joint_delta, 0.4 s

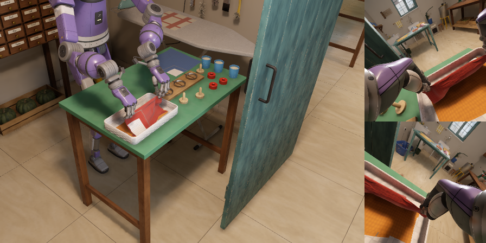R joints 50 25 -8 67 28 -64 -3, 609 -325 905, 0 0 -100, 100 2 0, 0, tips 15 39 123, 22 47 125, 4 46 125, -13 47 122. L joints 79 -3 -86 54 29 -56 76, 598 -117 906, 7 -13 -99, -100 -1 -7, 0, tips 15 -41 126, 22 -53 126, 8 -51 126, -13 -47 122. Torso joints 511. Base. Camera 1549 -1184 1853, -47 63 -61, 77 63 5

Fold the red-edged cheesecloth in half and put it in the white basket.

R448509510546502506509500t506536480i496477487m501488493r500500500 L483498488519486469512500t506455474i496528486m497514492r500500500 B500500500
